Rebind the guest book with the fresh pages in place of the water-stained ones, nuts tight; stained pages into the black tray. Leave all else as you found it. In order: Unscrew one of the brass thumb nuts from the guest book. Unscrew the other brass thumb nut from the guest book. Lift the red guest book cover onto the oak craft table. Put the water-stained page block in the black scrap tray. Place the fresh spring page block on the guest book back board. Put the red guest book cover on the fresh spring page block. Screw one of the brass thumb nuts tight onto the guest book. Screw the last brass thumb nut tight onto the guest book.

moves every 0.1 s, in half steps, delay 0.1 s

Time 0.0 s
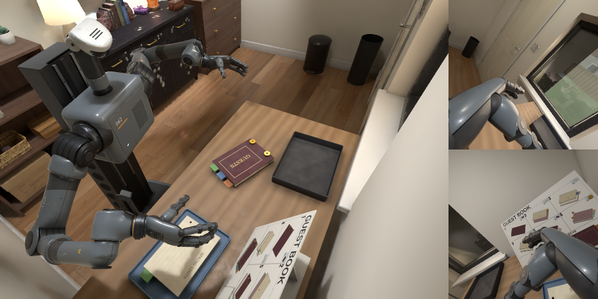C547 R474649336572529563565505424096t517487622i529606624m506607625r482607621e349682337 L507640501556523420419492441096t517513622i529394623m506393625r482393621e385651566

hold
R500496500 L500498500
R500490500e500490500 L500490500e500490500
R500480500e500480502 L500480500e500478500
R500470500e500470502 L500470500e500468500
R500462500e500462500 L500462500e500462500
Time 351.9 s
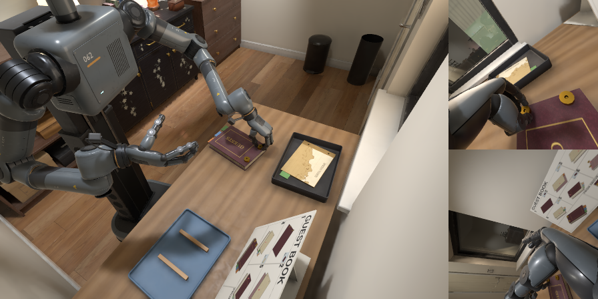C547 R463610374567480571573538442096t517487622i529606623m506607625r482607621e331637377 L530690438497600502410497543012t520465622i525434624m506439623r486457556e463621523

hold
L500496500500538500500
L500496502498570498500
L501496504498552498500
L501496504498520500500t497467483
hold
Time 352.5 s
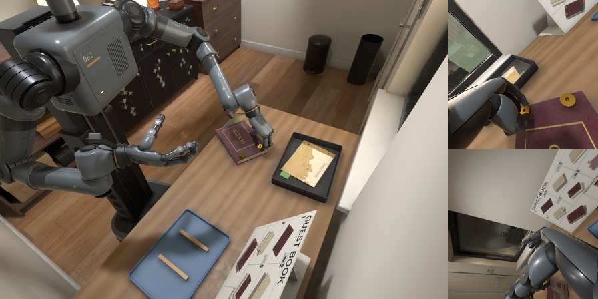C547 R463610374567480571573538442096t517487622i529606623m506607625r482607621e331637377 L530689438498600502428497569013t518465622i525434624m506438623r486457556e466615525

L500496500500502500500
hold
L500498500500506500500
L498498500500534500500
L498500502500562498500
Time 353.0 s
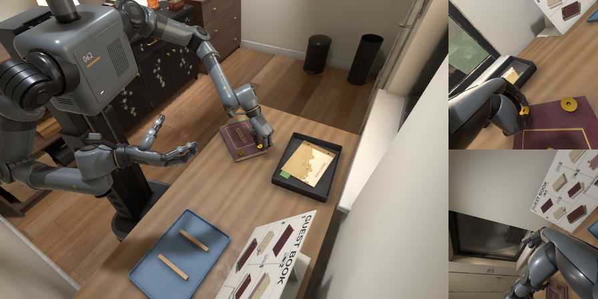C547 R463610374567480571573538442096t517487622i529606623m506607625r482607621e331637377 L530689438498600502431497573013t516465622i525434624m506437623r486457556e466614525

L502498502500552498500
L502498502500526500500
hold
Lt503468484m500517492
hold
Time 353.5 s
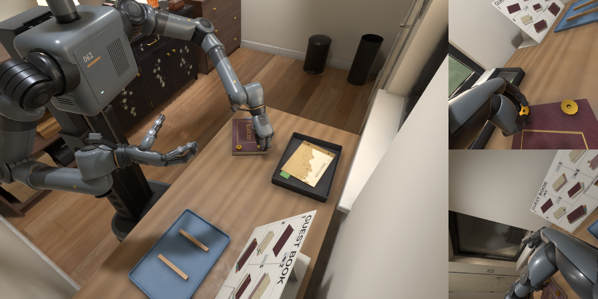C547 R463610374567480571573538442096t517487622i529606623m506607625r482607621e331637377 L530689438499600503455497589013t514465621i525434624m506436623r486457556e472605524

hold
L500498500500492500500t503479491i499516495m500512495
L500498500500486500500t500495498i500504499m500503499
L500498500498490500500t500501500i500499500m500499500
L500498502498496500500t500501500i500498500m500499500
L500494502t500501500i500498500m500498500
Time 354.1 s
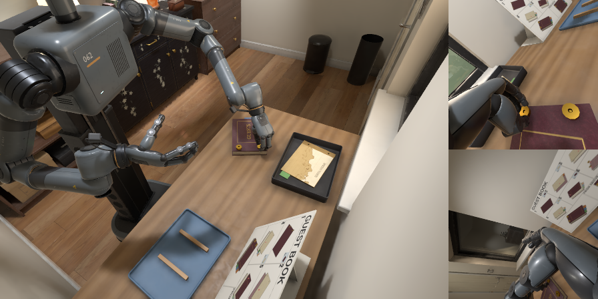C547 R462610374567480571573538442096t517487622i529606623m506607625r482607621e331637377 L530689438498600503449497586016t514467622i525433624m506436624r486457556e471607524

L498492500t500501500i500498500m500498500
L498492500t501508501i500495500m500494500r500501503
Lt502509501m500493500r500502506
Lt502508501i500497500m500496500r500503507
Li500501500r500501506
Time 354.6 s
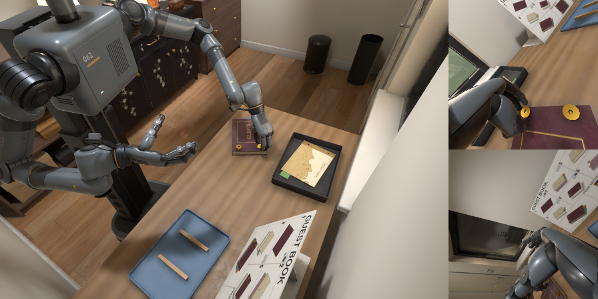C547 R462610374567480571573538442096t517487622i529606623m506607625r482607621e331637377 L530688438499600502449497586028t515473622i526427625m506429624r487459559e471606525

Lt501502501i500503500r500500505
Lm500501501
L500482500
L498450502r500500501e506470515
L487428506499500494500t500506500i501494500m500494500
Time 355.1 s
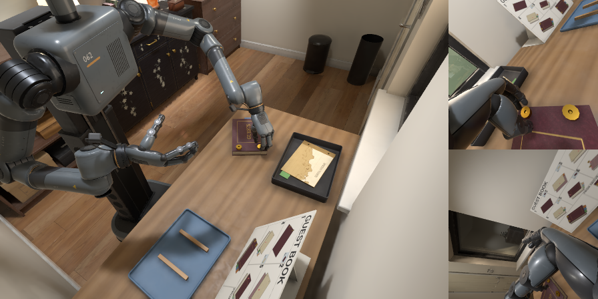C547 R463610374567480571573538442096t517487622i529606623m506607625r482607621e331637377 L530687438498600502449497586032t516477623i526429625m506429625r487460566e471606526

L467424515494500487500t500512500i501488500m500488500
L448430527489500478500t500517500i502484500m500484500
L432432535484500471500t500519500i502482500m500482500
L424434535482500469500t500519500i502482500m500482500
L422434535483500467500t501518499i502484500m500482500
